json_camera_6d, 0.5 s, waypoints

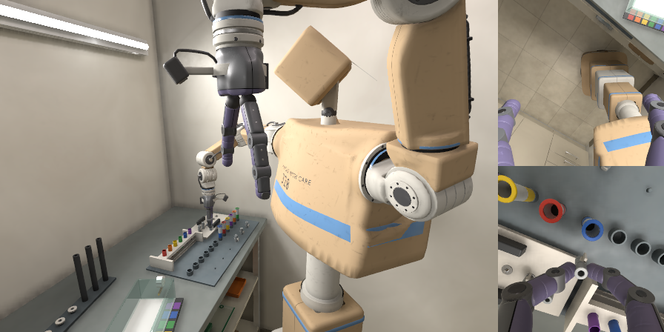R -178 269 1206, 2 98 22, 4 22 -97, 8, tips 0 -12 145, 0 12 146. L -10 4 349, 2 97 25, -33 -23 91, 126, tips 0 75 146, 0 -74 147. Base. Camera 646, -1 -97 -25
{"right": {"position": [-0.178, 0.269, 1.206], "rotation": [0.999, -0.030, 0.038, 0.044, 0.218, -0.975], "gripper": 0.008, "thumb": [0.000, -0.012, 0.145], "index": [0.000, 0.012, 0.146]}, "left": {"position": [-0.010, 0.004, 0.349], "rotation": [-0.942, 0.100, -0.320, -0.335, -0.233, 0.913], "gripper": 0.126, "thumb": [0.000, 0.075, 0.146], "index": [0.000, -0.074, 0.147]}, "base": [0.000, 0.000, 0.000]}

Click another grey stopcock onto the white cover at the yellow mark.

{"right": {"position": [-0.212, 0.250, 1.303], "rotation": [0.999, -0.026, 0.039, 0.044, 0.225, -0.973], "gripper": 0.000, "thumb": [0.000, -0.003, 0.141], "index": [0.000, -0.003, 0.140]}, "left": {"position": [-0.010, 0.005, 0.349], "rotation": [-0.942, 0.099, -0.320, -0.335, -0.233, 0.913], "gripper": 0.126, "thumb": [0.000, 0.075, 0.146], "index": [0.000, -0.074, 0.147]}, "base": [0.000, 0.000, 0.001]}
